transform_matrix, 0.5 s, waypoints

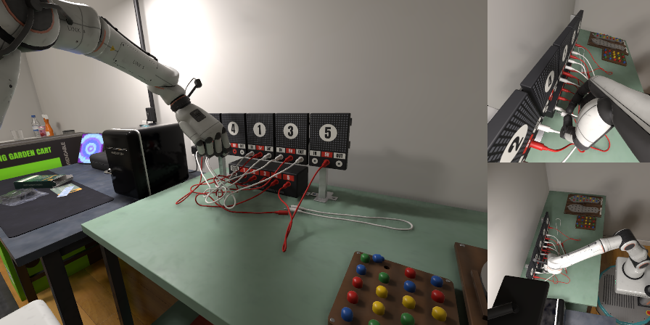R 705 159 900, 39 18 -90, -6 -97 -22, 0, tips 25 53 155, 27 78 157, 9 64 89, -14 61 80, -31 59 72. Base. Camera 131 -386 1097, 77 58 -28, 59 -81 -6
matrix: 0.920 -0.056 0.388 0.705 -0.135 -0.974 0.180 0.159 0.368 -0.218 -0.904 0.900; gripper: 0.000; thumb: 0.025 0.053 0.155; index: 0.027 0.078 0.157; middle: 0.009 0.064 0.089; ring: -0.014 0.061 0.080; little: -0.031 0.059 0.072
base: 0.000 0.000 0.000

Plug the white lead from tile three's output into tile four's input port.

matrix: 0.915 -0.048 0.400 0.714 -0.131 -0.974 0.183 0.157 0.381 -0.220 -0.898 0.899; thumb: 0.026 0.056 0.153; index: 0.027 0.074 0.155; ring: -0.014 0.062 0.079; little: -0.030 0.059 0.073
